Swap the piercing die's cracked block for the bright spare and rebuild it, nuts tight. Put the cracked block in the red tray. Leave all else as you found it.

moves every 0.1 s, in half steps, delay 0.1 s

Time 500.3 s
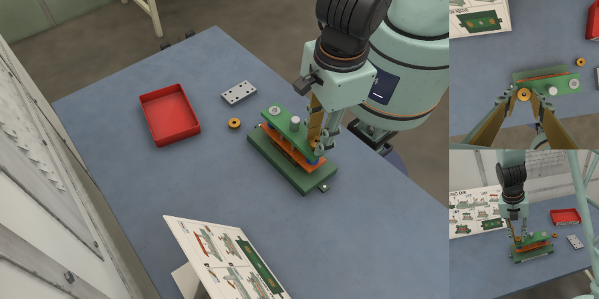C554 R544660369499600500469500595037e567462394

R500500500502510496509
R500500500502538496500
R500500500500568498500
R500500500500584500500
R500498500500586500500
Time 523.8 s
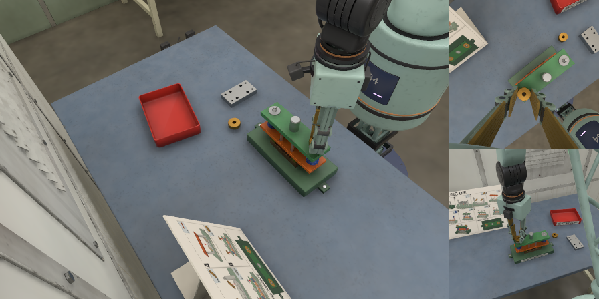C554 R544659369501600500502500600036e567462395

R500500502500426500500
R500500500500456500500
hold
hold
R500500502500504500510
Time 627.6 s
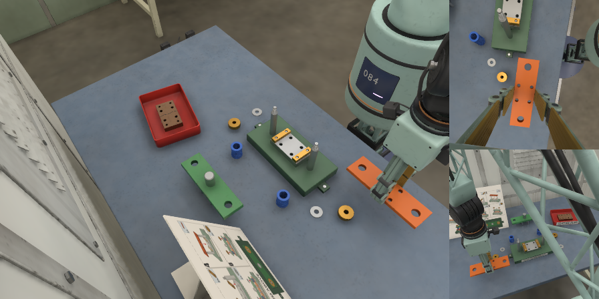C554 R583669346500600500581500559057e590467371

R437428547
R425440556
R420452561
R418458565
R418462565
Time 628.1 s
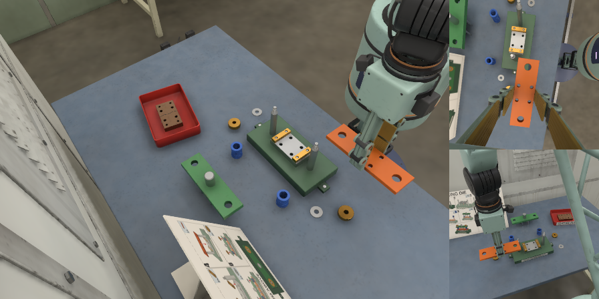C554 R567655358502600499581500559057e584458390

R416464565
R414468565
R414474565
R416488565
R422506559
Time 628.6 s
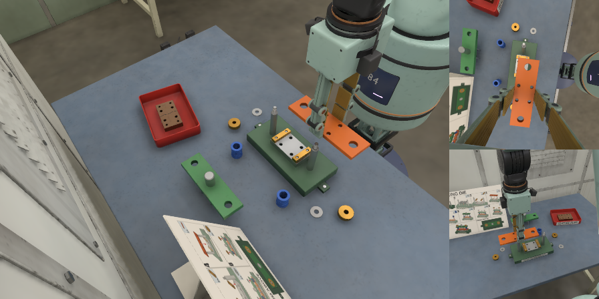C554 R546647374502600498581499559057e576453408

R442528544
R465542528
R483538514
R494526505
R500510502
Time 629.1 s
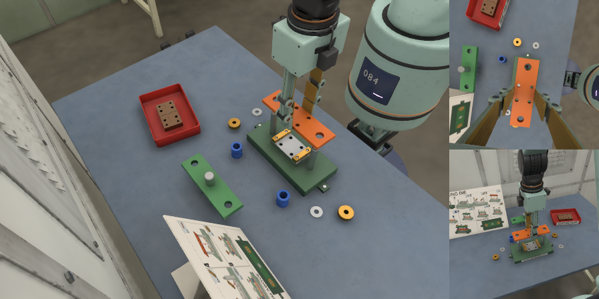C554 R533655384501600500581500559057e562458408

hold
hold
hold
R500506498
R500516498
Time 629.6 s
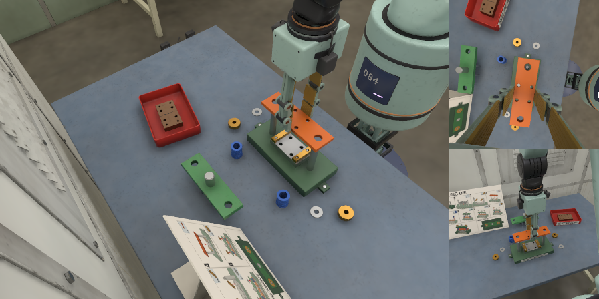C554 R533656384500600500581500559057e561459407

R498526498
R498528500
R500532502
R500538502
R502548502
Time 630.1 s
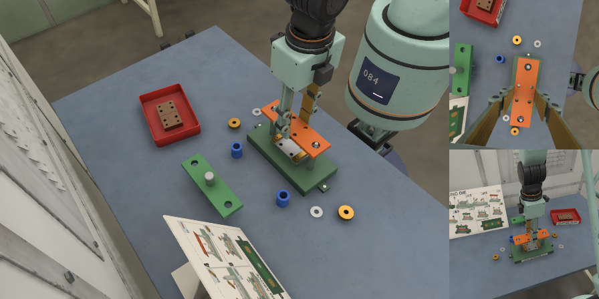C554 R533663384500600500581500559057e555464402

R500558498
R500552500
R500536500
R500520500
R500510500
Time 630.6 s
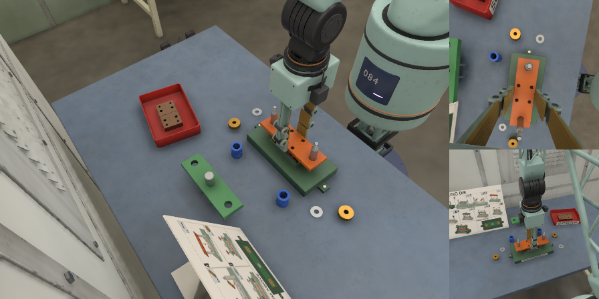C554 R533677384500600500581500559057e543475393

hold
R500498500
hold
hold
R500496500
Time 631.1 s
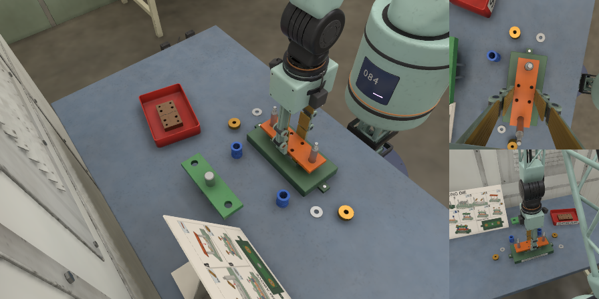C554 R533679384500600500581500559057e542476392

hold
hold
hold
R500500500500500500516
hold
hold
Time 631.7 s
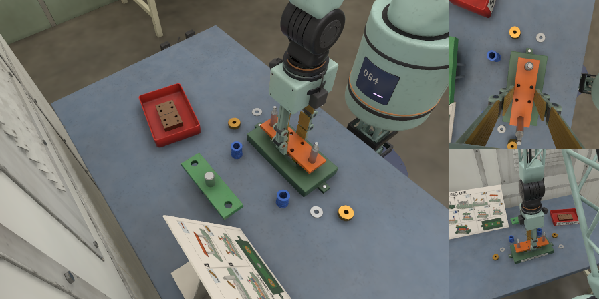C554 R533679384500600500581500559057e542477392

hold
hold
hold
R500496500
R500486500
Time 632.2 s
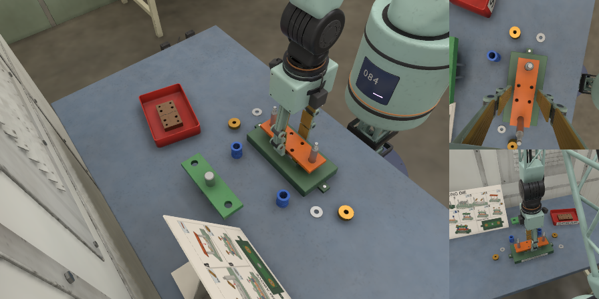C554 R533679384500600500581500559073e542477392

R498466498
R493440495
R480428486500500500475
R459440470
R439466452
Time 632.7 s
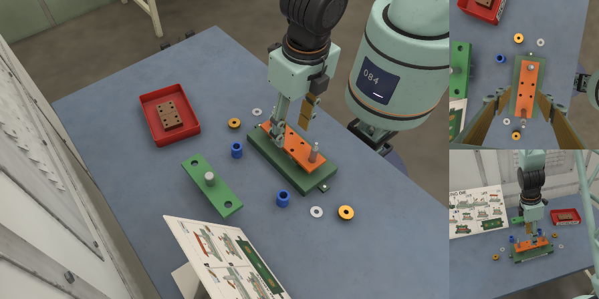C554 R530666382499600499581501559073e551468399

R427494439
R436514428
R465526413
R500530405
R530530406
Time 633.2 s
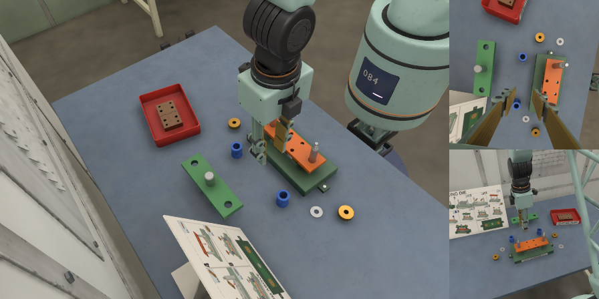C554 R517667364501600501581498559048e549471394

R542538419
R538546442
R524548463496498500500
R512540483
R507526493
